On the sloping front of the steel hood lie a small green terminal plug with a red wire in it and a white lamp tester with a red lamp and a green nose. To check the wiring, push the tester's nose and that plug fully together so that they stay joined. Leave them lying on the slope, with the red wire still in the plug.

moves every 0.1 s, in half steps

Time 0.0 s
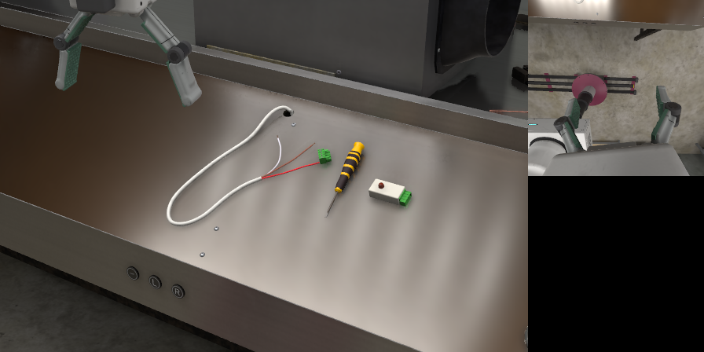C528 R464591466503600503593498464126e354475429

hold
R502502504500494500500
R505504511501484497500
R508508521500470496500
R512510528501456493500
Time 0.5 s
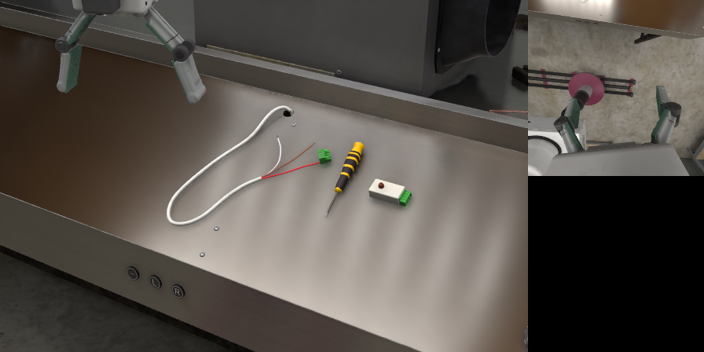C528 R465591468504600503596497474126e355475429

R515514535500444491500
R519516542499434489500
R521518550498424487500
R522520556497416486500
R523522558496412484500
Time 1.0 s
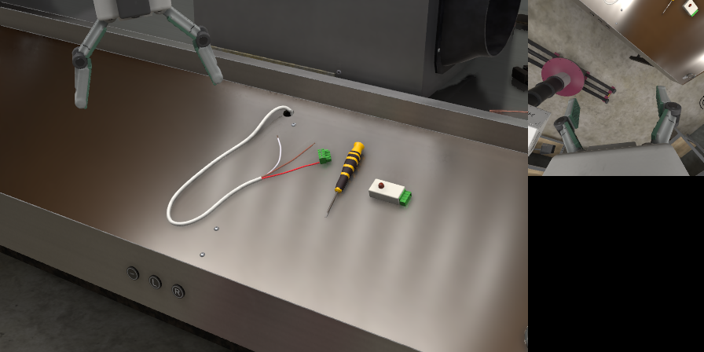C528 R469595477510599506596488525126e359476432

R525522559494410483500
R525522559494408483500
R526524561491408482500
R526524561491408482500
R524522562488408481460
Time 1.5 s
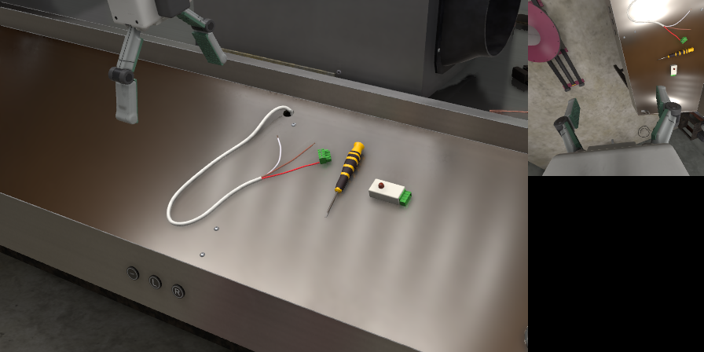C528 R475600490518598509558482579126e365478436

R524522562487408479460
R524522562486408478460
R526524561485408479460
R525524559484410477460
R525524559482410478460
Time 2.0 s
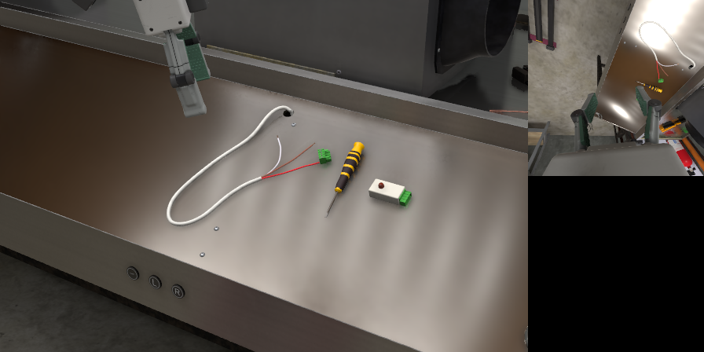C528 R480605502525596513494488599065e372480442

R524522562481410476461
R526522561478410475500
R526522561476410474500
R525524559476412474500
R524524560476412474500
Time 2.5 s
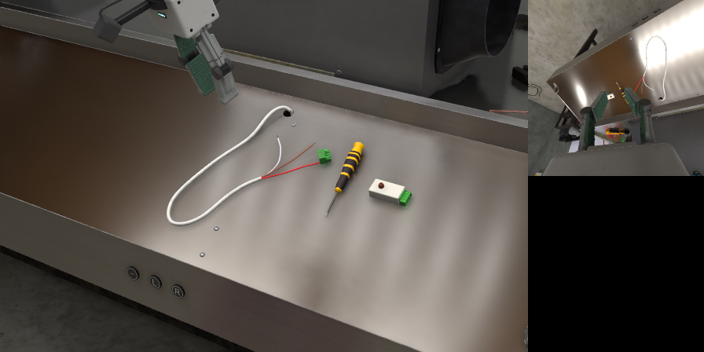C528 R485609514532593516440507580034e378483448

R524524562473414473500
R526522561472414472500
R526522561470414472500
R524522562469414471500
R525524559468416472500
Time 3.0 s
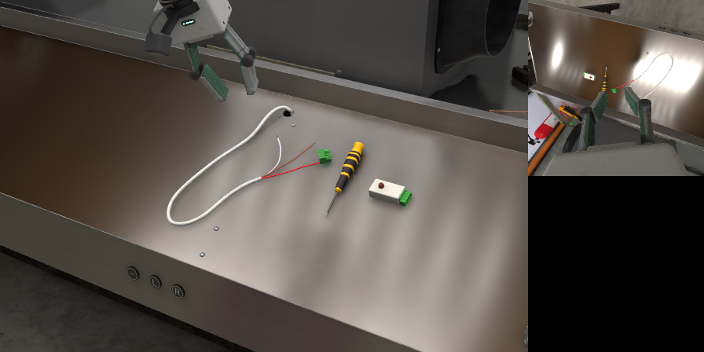C528 R491614528540590520409536520034e384488455

R524524562467416470500
R526524561466418468500
R526524561464418469500
R526526561463418467500
R528530560461418468500
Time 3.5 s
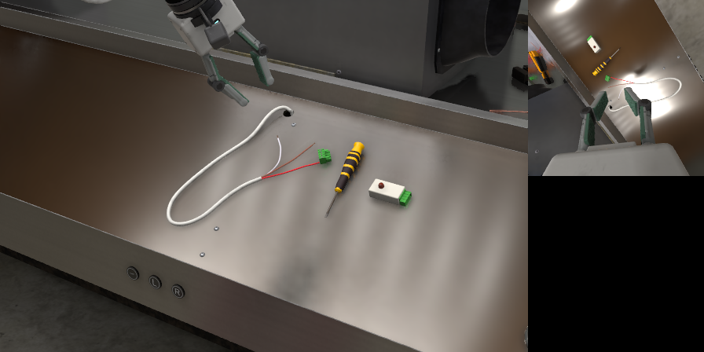C528 R496619539546586522423551463034e390494463

R530534559460420466500
R532536558459422467500
R532540555460426466500
R532546551461430468500
R537554542466440472500
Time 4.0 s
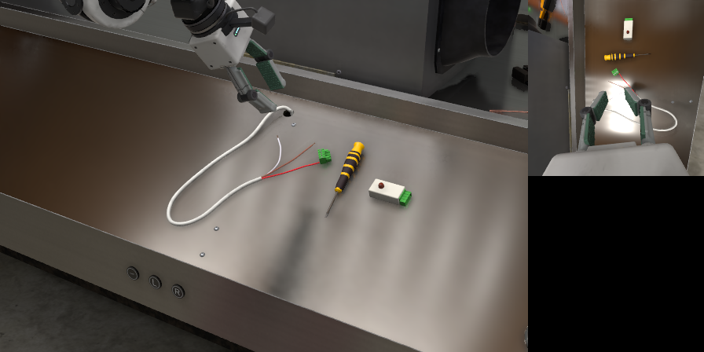C528 R503628552553581526474544414034e396502472

R539562537469448475500
R537564528475460481500
R532558520481468485500
R525546514486476489500
R520532508489484492500
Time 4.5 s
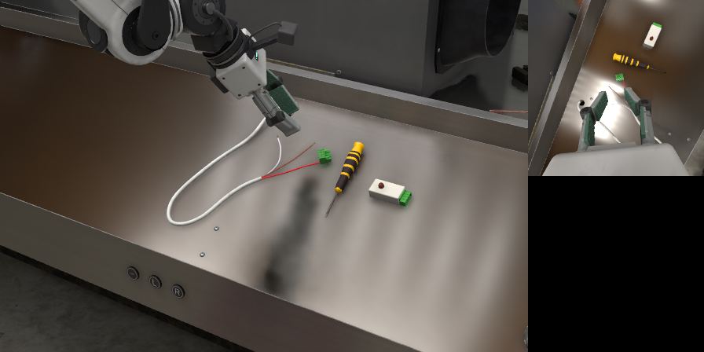C528 R510640557556578527503531405034e404512479

R512520505
R505510502496496497500
hold
hold
hold
R512516501
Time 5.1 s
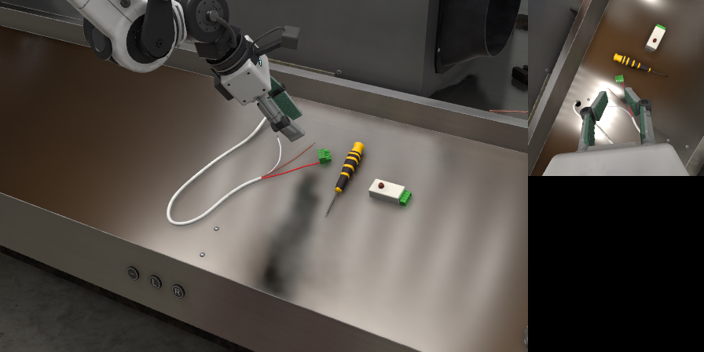C528 R511642557556578527506529404034e406515480

R524532499
R534546501500498500500
R535548503
R530542505
R524536508
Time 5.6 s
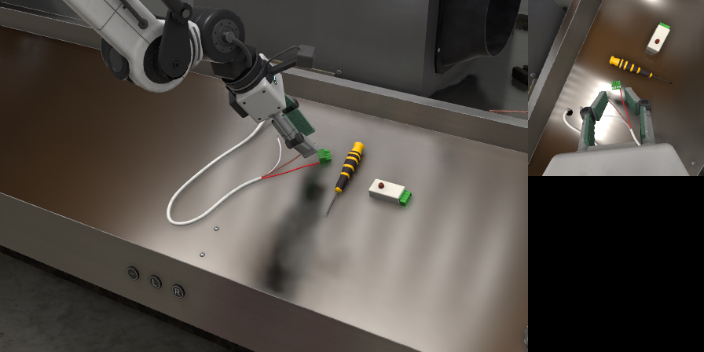C528 R517650557556578528507529404034e411522482

R520530508
R517522507
R512518505
R509514504
R506510504
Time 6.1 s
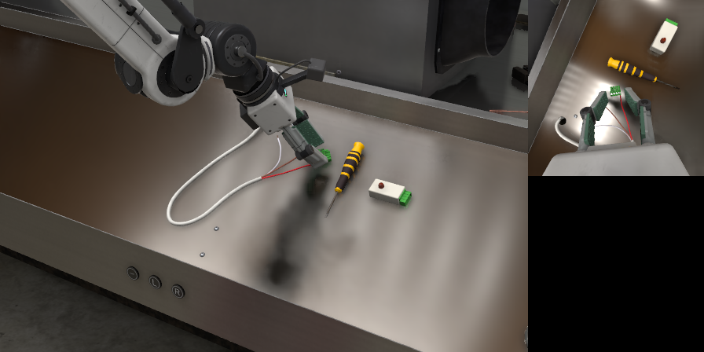C528 R520655559556578528507529404034e414527484

R505506502
hold
R503502501
R500500500500500500484
hold
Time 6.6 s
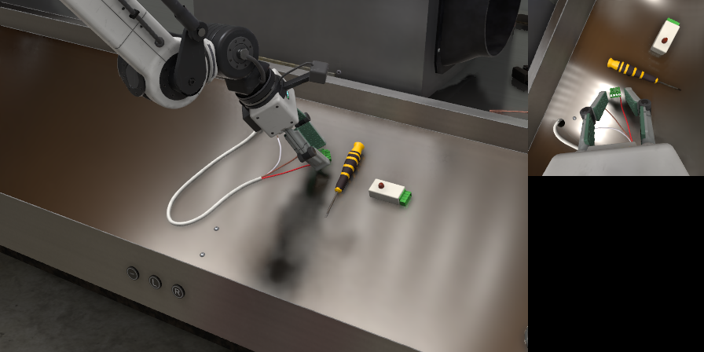C528 R521655559556578528507529404031e415528484

R500500500
hold
hold
R500500500500500500496
hold
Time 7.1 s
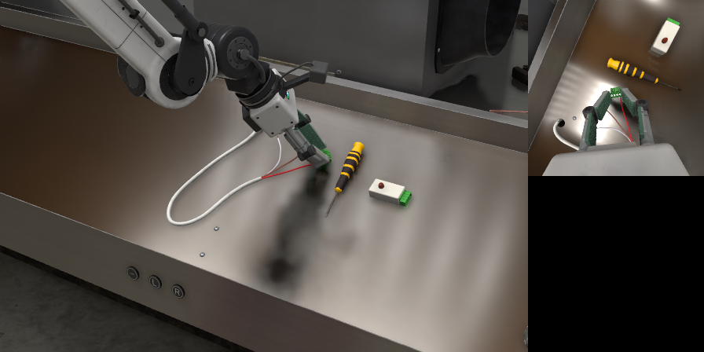C528 R521655559556578528507529404021e415528484

hold
hold
hold
hold
hold
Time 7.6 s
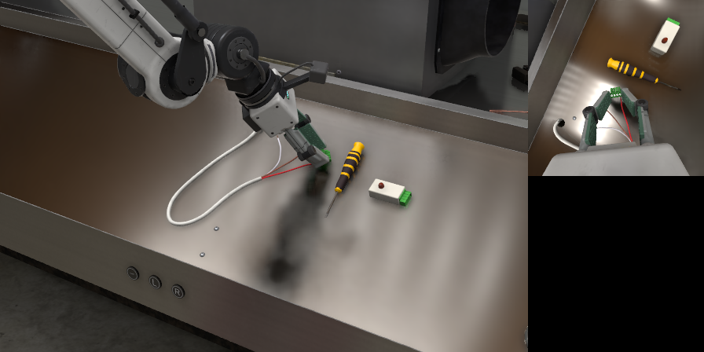C528 R521655559556578528507529404021e415528484

hold
hold
R498500501499496498500
R496498502498490496500
R494498505496482493500
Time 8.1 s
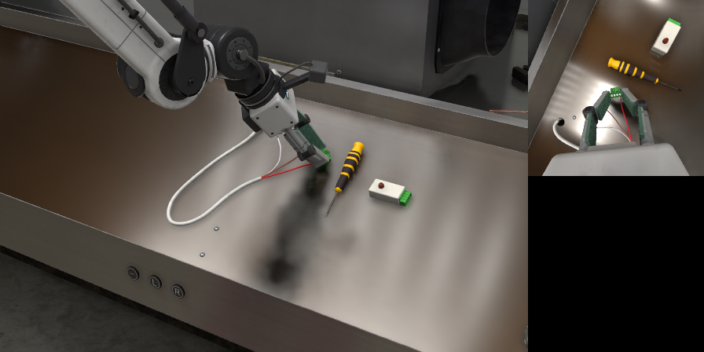C528 R521655559556578528509528405021e415528484

R492498506495474491500
R488500508495468489500
R488500508493464490500
R488500508493464490500
R488500508493466490500
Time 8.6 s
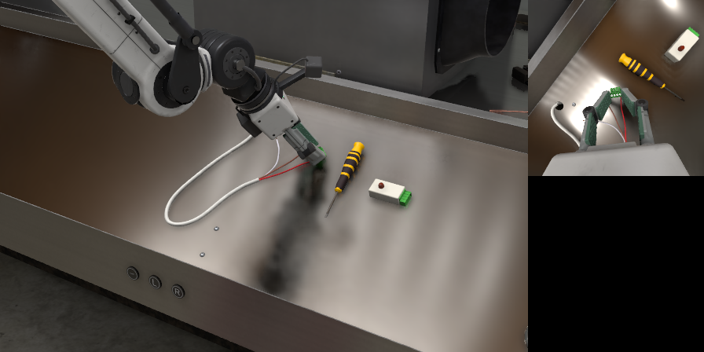C528 R518655561554576537532522408021e415527483

R490500507495470491500
R492500506496476493500
R495500503497484495500
R496502502498490496500
hold
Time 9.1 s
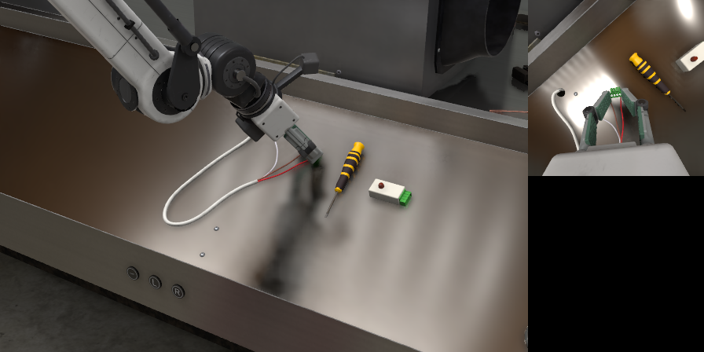C528 R517655562552574543547518414021e416527482

hold
hold
hold
R500500500500500500510
hold
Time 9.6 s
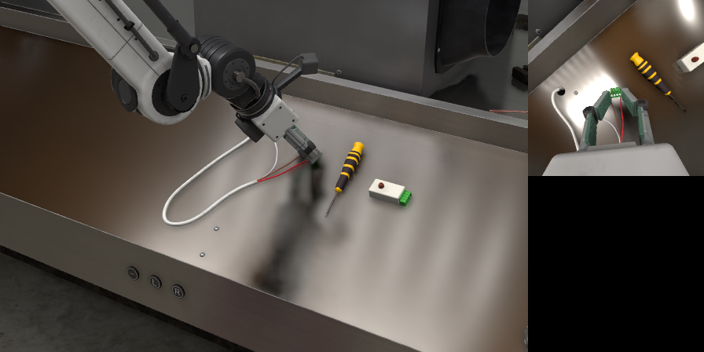C528 R517655562551574544548518414023e416527482

hold
hold
R499496498
R496490496501500502500
R494480492502502504500
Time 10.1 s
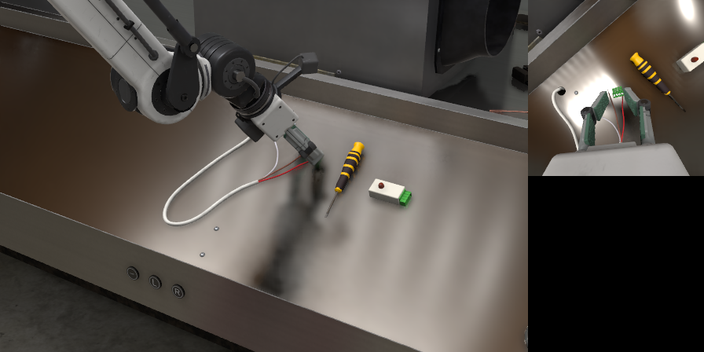C528 R517655562551574544548518414031e416526482

R491474487503504505500
R495472482505506509500
R503476476506508517500
R518482469511512526511
R534488460515518535500
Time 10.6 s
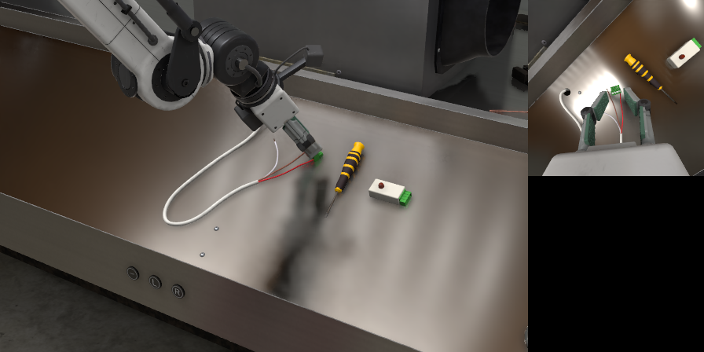C528 R516650558547577544542525413032e415522478

R548494453517524543500
R560498445518530554500
R568500439517534561500
R574500433517538565500
R576500433514540567500
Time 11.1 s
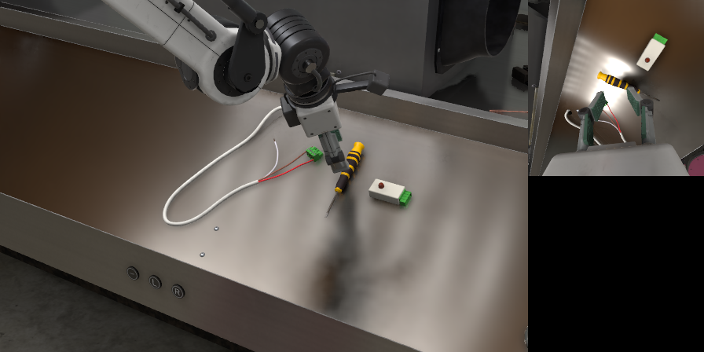C528 R528649546526585547509546412042e424527469

R574500433511540566500
R571500437506538564500
R564500441503536559500
R557500449498532550500
R545502457498526541500
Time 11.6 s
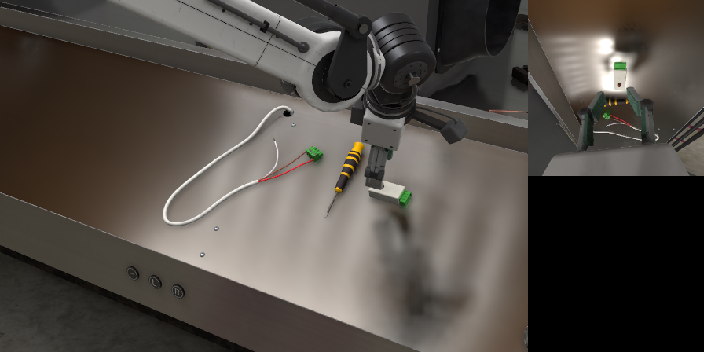C528 R543649533500588547464544418042e436543462

R535502467498520532500
R526502476498514523500
R517500485498510514500
hold
hold
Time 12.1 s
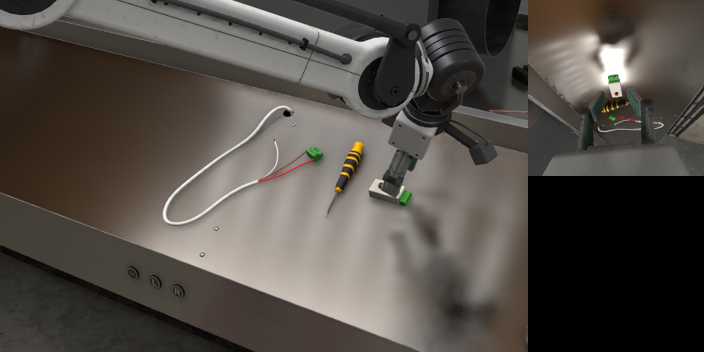C528 R548649528490588547449536422042e441554460

hold
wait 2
R500514509
R497528517
R497536521
R497534520
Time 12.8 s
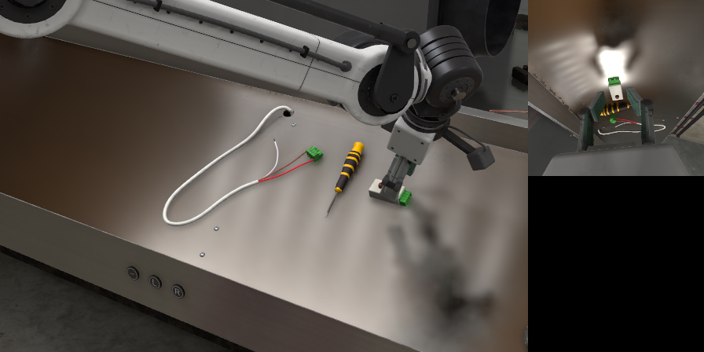C528 R548653531490588547449536422042e442556461

R496528515
R497524513
R498518510
R499514507
R498510505
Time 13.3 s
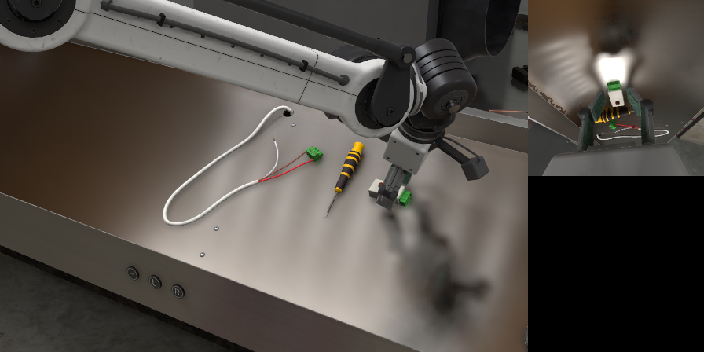C528 R547658533490588547449536422042e442560462

R500508504
R499504503
hold
hold
R500500500500498500476
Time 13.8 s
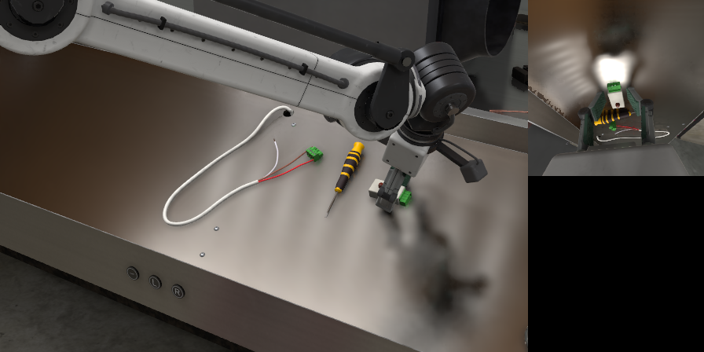C528 R547659534490588547449536422042e442561463

hold
hold
hold
hold
hold
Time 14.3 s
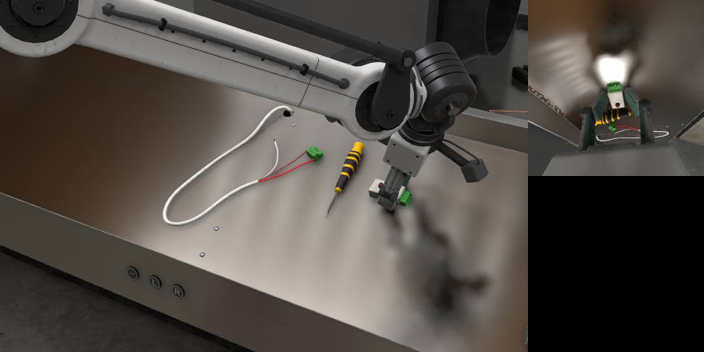C528 R547659534489588547449536422028e443561463

hold
hold
hold
R500500500500500500492
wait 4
R502494504501506502500
R502490508503514505500
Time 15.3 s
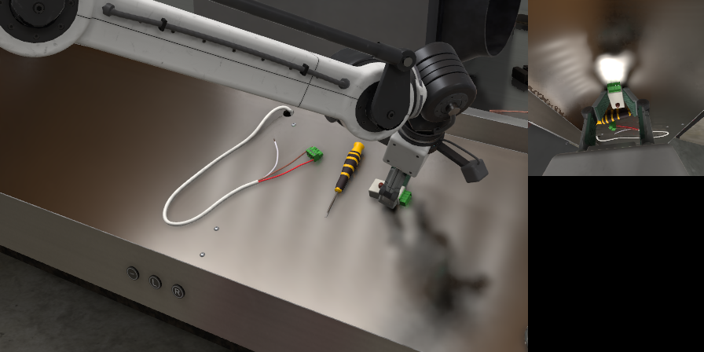C528 R547659534490588547449536422026e443561463

R502486517505526509500
R503488523508538512500
R504488529510548515500
R504488534512558519500
R504486538514562520500
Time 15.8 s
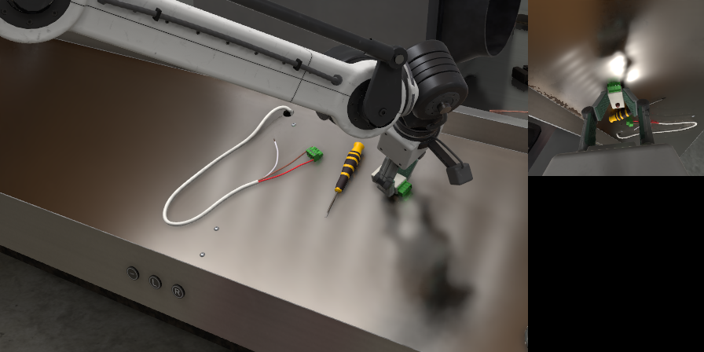C528 R548656539496584554427534441026e441557463

R503486541514564520500
R503486541514564520500
R504484543513566521500
R505486540513566521500
R505486540513566521500
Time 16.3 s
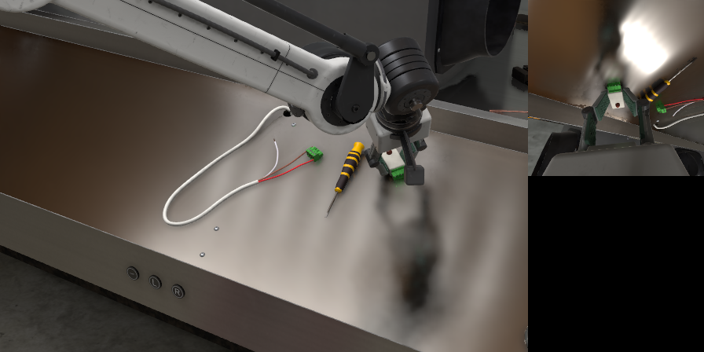C528 R549653546509580560406526480026e438550466

R504486543514566520500
R502484544514566520500
R497484547514566520500
R491486549513564521500
R483488551512560519500
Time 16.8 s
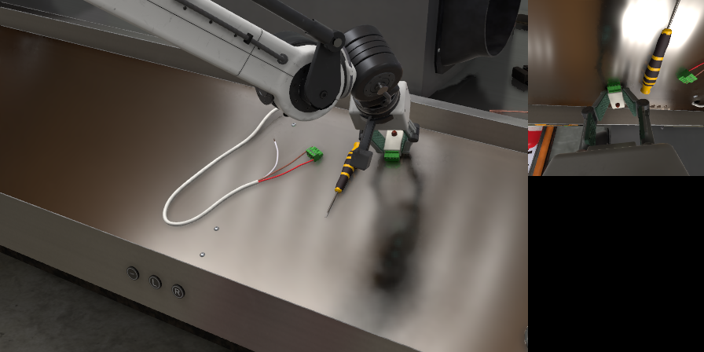C528 R549650557528576559406509532026e433544471

R472490550511552517500
R458492550509540513500
R448494549507530510500
R443498542504522507500
R442500536503518505500
